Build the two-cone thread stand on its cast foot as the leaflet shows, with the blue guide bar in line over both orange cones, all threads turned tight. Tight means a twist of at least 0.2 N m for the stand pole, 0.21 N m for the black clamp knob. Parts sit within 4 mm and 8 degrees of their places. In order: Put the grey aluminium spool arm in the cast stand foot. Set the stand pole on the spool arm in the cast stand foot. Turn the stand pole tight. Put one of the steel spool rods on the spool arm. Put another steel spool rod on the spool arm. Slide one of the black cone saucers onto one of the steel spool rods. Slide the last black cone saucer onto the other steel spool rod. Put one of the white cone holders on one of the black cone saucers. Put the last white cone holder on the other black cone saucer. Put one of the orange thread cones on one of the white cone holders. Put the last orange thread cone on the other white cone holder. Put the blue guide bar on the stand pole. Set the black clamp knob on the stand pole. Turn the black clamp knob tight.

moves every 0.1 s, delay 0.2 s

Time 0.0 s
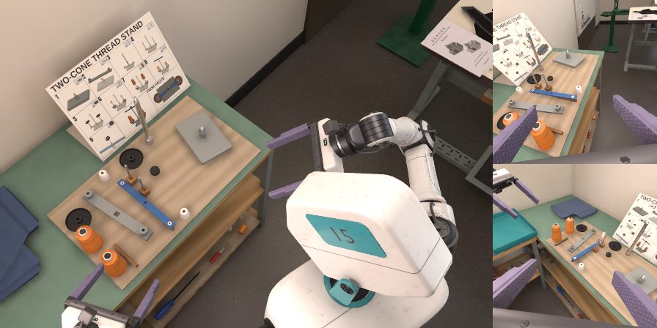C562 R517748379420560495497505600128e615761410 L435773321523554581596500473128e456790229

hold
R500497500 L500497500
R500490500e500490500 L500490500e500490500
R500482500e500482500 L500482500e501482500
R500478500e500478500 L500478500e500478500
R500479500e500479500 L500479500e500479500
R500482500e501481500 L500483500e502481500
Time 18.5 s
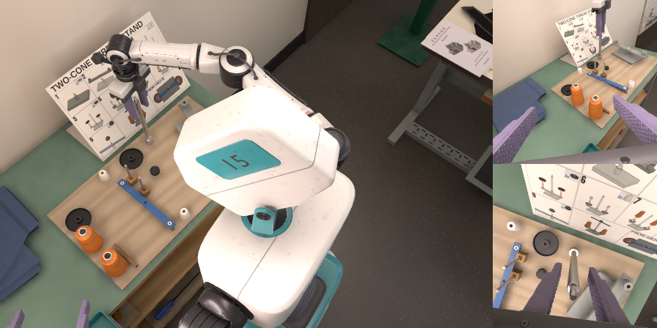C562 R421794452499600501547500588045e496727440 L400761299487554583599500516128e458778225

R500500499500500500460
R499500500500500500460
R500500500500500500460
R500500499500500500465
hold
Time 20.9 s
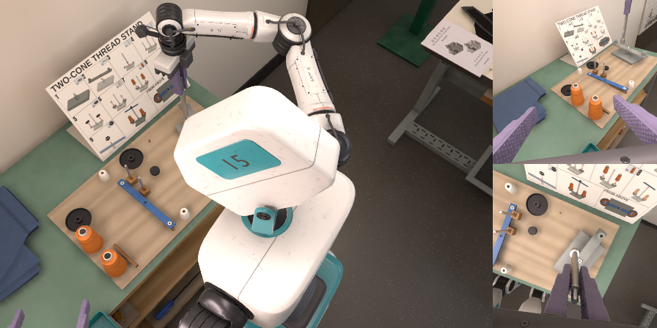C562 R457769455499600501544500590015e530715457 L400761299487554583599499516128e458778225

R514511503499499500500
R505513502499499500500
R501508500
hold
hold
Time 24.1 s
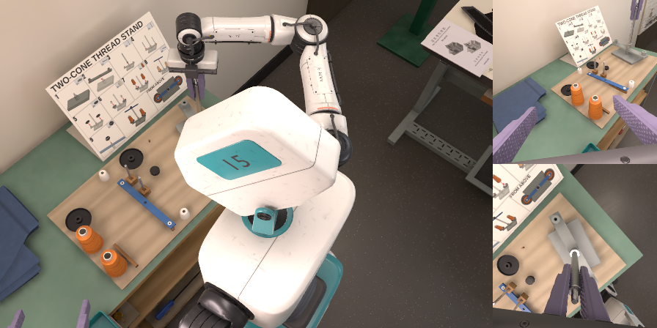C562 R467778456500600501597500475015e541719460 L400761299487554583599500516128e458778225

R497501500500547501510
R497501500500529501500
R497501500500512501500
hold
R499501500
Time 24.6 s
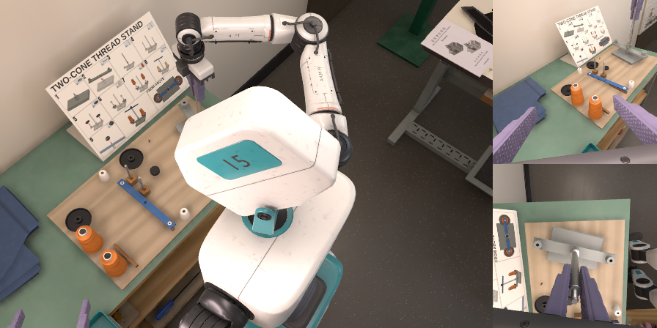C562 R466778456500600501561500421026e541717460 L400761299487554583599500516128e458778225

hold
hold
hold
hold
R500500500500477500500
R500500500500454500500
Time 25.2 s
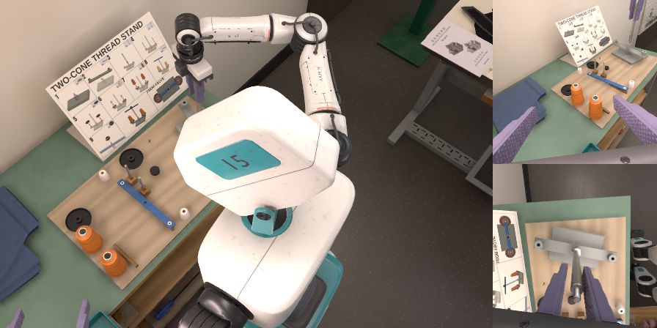C562 R466778456500600501561500421025e541718460 L400761299487554583599500516128e458778225

R500500500500446500500
R500500500500445500500e500500500
R500500500500445500500
R500499500500445500500
R500500501500446500500
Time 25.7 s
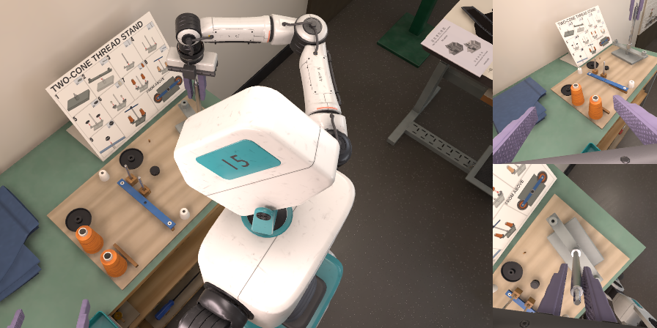C562 R466778456500600500600500506025e541719460 L400761299487554583599500516128e458778225

R500501500500446500500
R500500500501445500500e500500500
R500500500501445500500
R500500500500445500500
R500500500500446500500
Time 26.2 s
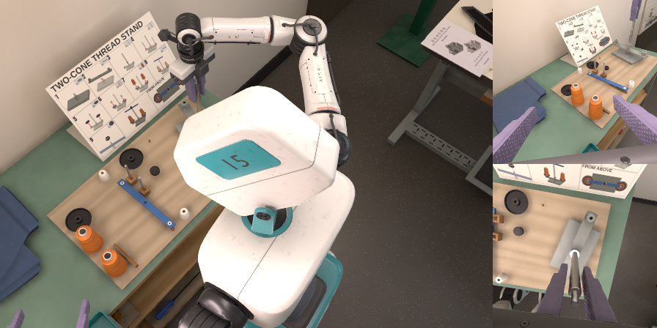C562 R466778456500600501545500589025e541720460 L400761299487554583599500516128e457778225

R500500500500446500500
R500500500500445499500e499500500
R500500500500445499500
R500500500500445500500
R500500500500446500500
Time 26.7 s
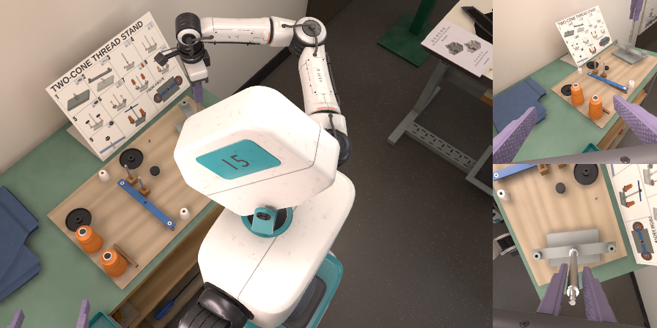C562 R466778456500600500445500584025e540721460 L400761299487554583599500516128e458778225

R500500500500446500500
R500500500500445500500e500500500
R500500500500445500500
R500500500501446500500
R500500500501446500500
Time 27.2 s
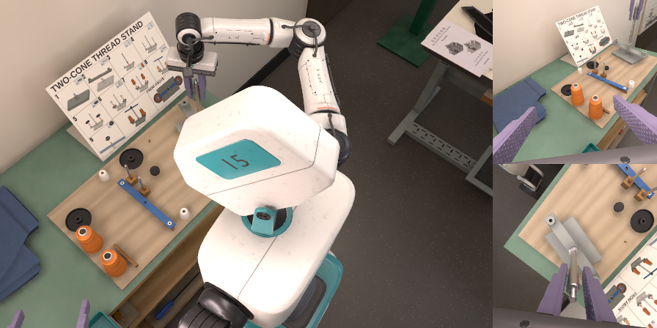C562 R466778456500600500400500495025e541723461 L400761299487554583599499516128e458778225

R500500500500445499500
R500500500500447499500e500500500
R500500500500458500500
R500500500500471500481
R500500500500484500500
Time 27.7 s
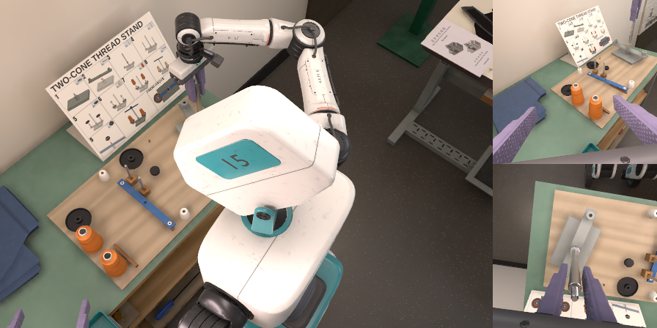C562 R466778456500600500447500415025e540724461 L400761299487554583599500516128e458778225

R500500500500493500500
hold
hold
hold
hold
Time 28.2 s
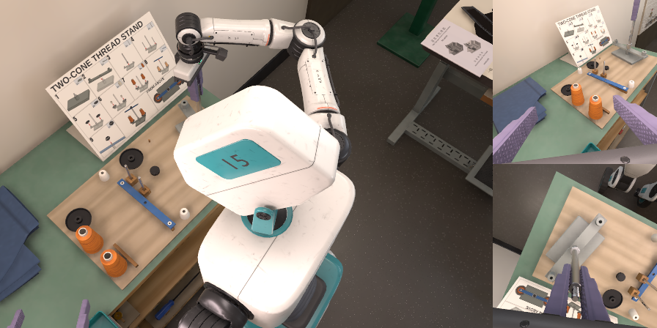C562 R466778456500600500461500408015e540724461 L400761299487554583599499516128e458778225

hold
R500500500500523500500
R500501500500546500500
R500501500500554500500e500495499
R500501500500555500500
R499500499500555500500
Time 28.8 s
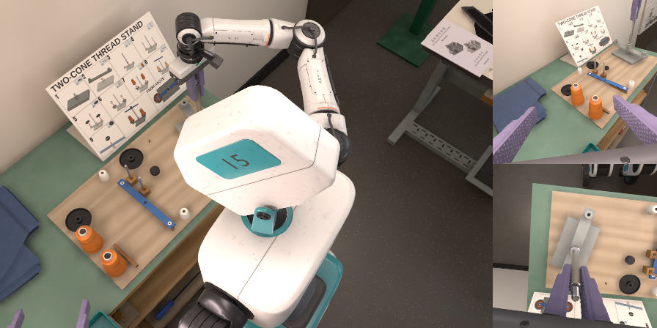C562 R466778456500600500418500442015e540723461 L400761299487554583599500516128e458778225

R499500499500554500500
R498500499500554501500
R498500499500555501500
R497500499500555501500e500497500
R497501499500554501500
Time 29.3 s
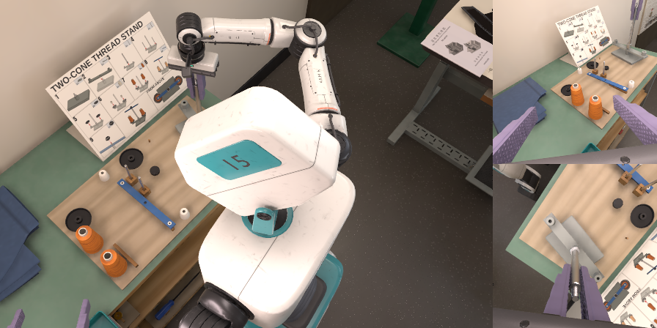C562 R467778456500600500409500542015e541723461 L400761299487554583599500516128e457778225

R496501499500554501500
R496501500500555501500e500496499
R496501500500555501500
R495501501500555501500
R495501501500555501500
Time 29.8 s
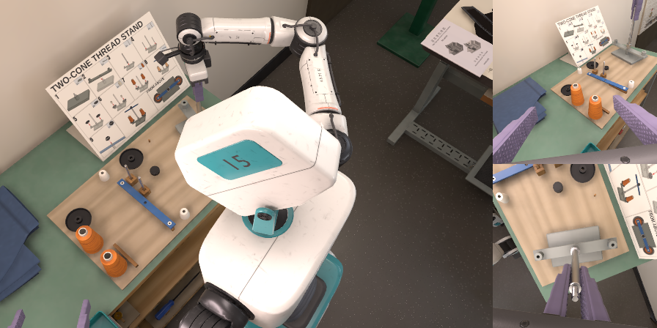C562 R467778456501600500490500600015e541721460 L400761299487554583599500516128e458778225

R495501502501555501500
R495501502501554501500e499495499
R495501503501554501500
R496501503501555501500
R496501503501555501500
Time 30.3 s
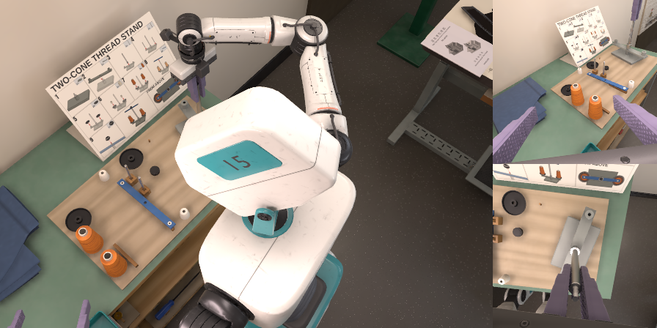C562 R467778455501600500581500559015e541720460 L400761299487554583599500516128e458778225

R496500504501555501500
R497500504501555501500e500495499
R497501504501555500500e501495499
R498501504501553500500e500496499
R499500504501543500500
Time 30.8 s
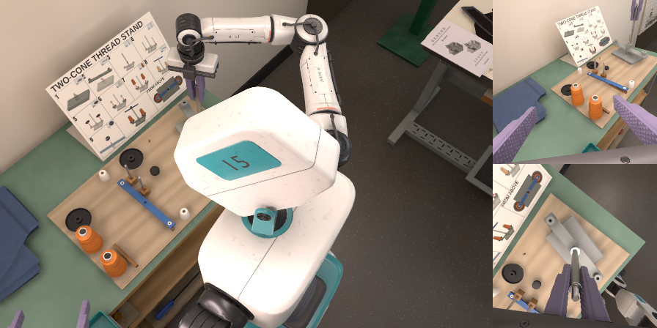C562 R467778455500600499595500469015e541719460 L400761299487554583599500516128e458778225

R499500503501530500510
R499500503501517500500
R500500503501507500500
hold
hold
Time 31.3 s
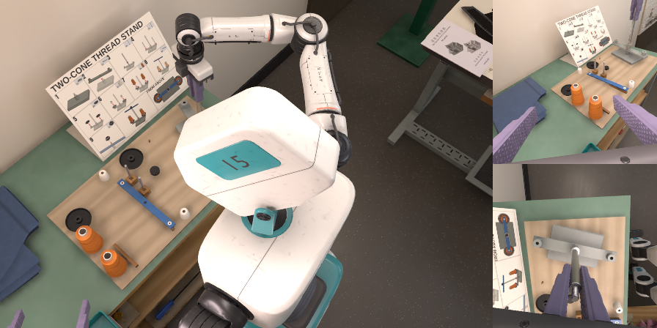C562 R466778455500600500561500421017e541718460 L400761299487554583599500516128e457778225

hold
hold
hold
hold
R499500500500477500500
R499500500500454500500
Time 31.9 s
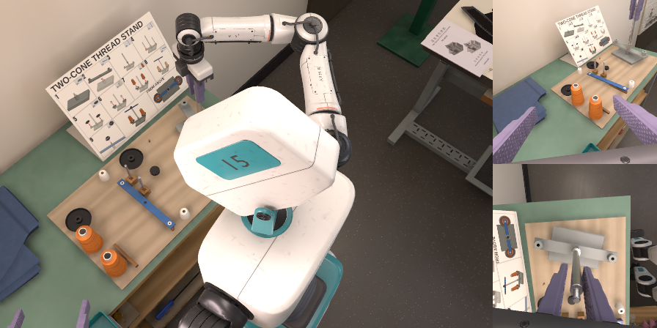C562 R466778456500600500561500421025e541718460 L400761299487554583599500516128e457778225

R500501500500446500500
R501500500500445500500e500500500
R501500500500445500500
R500500500501446500500
R500500501501446500500
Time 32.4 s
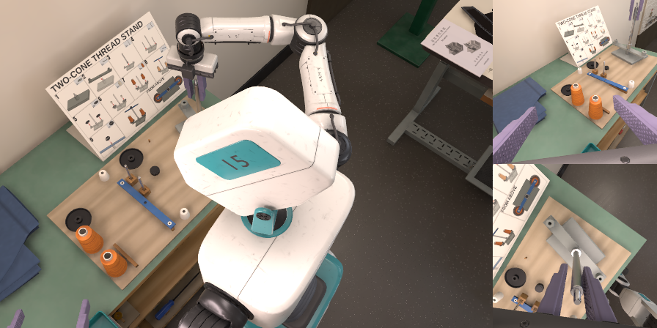C562 R466778456500600500600500495025e541719460 L400761299487554583599499516128e457778225

R500500500500445500500
R500500500500445500500
R500500500500445500500e499500500
R500501500500446499500
R499500500500446500500
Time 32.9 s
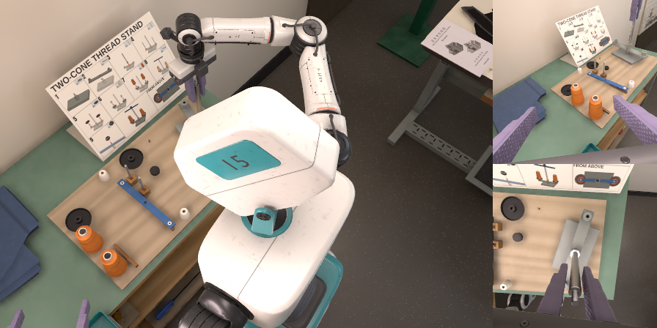C562 R466778456499600500554500584025e541721460 L400761299487554583599500516128e457778225

R500500500500445500500
R501500500501445500500
R500500500500445500500e500500500
R500500500500446500500
R499500500500446500500
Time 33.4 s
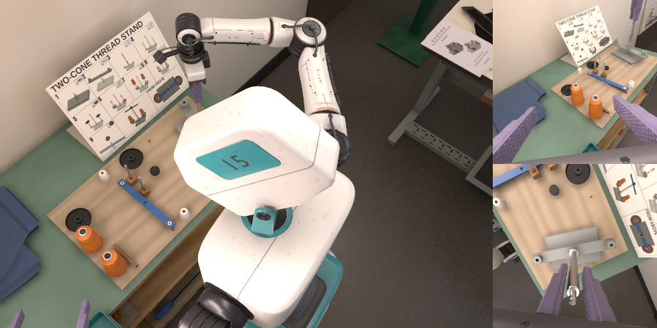C562 R466778456500600501454499589025e541722460 L400761299487554583599500516128e457778225

R500500500500445499500
R500500500500445500500
R500500500500445500500e501500500
R500500500501446500500
R500500500501446500500
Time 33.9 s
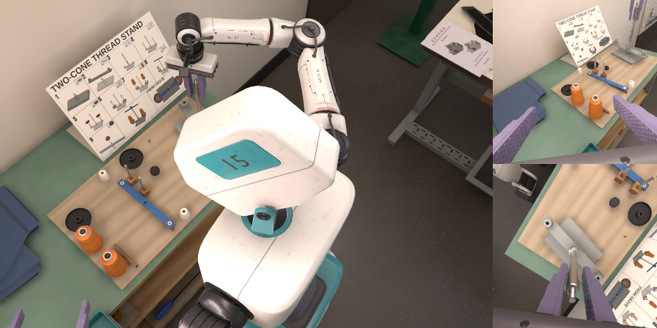C562 R466778456499600500400499505025e541723461 L400761299487554583599499516128e458778225

R500500500500445499500
R500500500500447499500
R500500500500458500500e500499500
R500500500500470500481
R500500500500483500500
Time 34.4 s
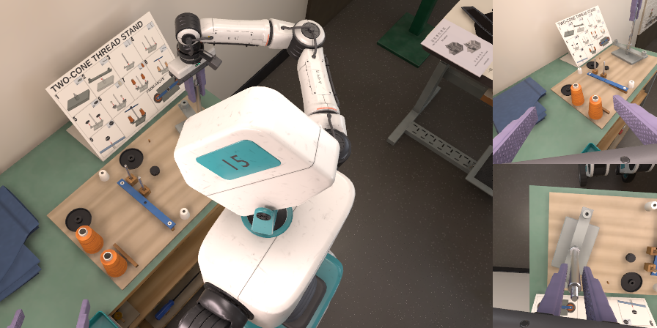C562 R466778456500600500442500418025e540724461 L400761299487554583599500516128e457778225

R500500500500493500500
hold
hold
hold
hold
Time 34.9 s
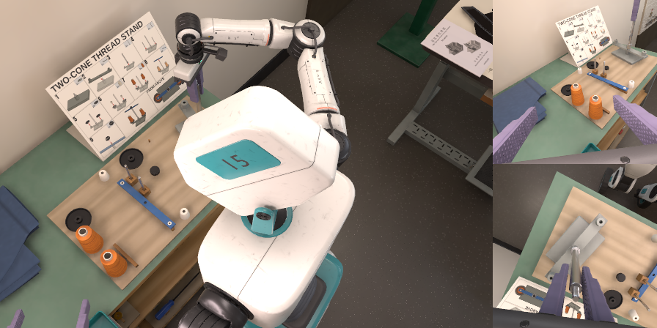C562 R466778456500600500462500408016e540724461 L400761299487554583599500516128e458778225

R500500500
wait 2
R500500500500523500500
R500500500500547500500
R500500500500554500500
R500500499500554500500e502497500
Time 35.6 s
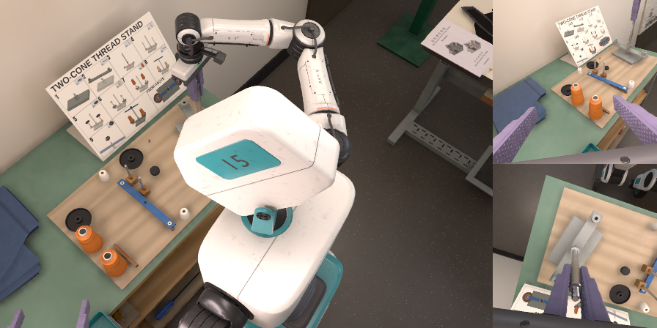C562 R466778456500600500440500420015e540724461 L400761299487554583599500516128e458778225

R499500499500555500500
R499500499500555500500
R498500499500554501500
R498500499500554501500e500495499
R497500499500555501500
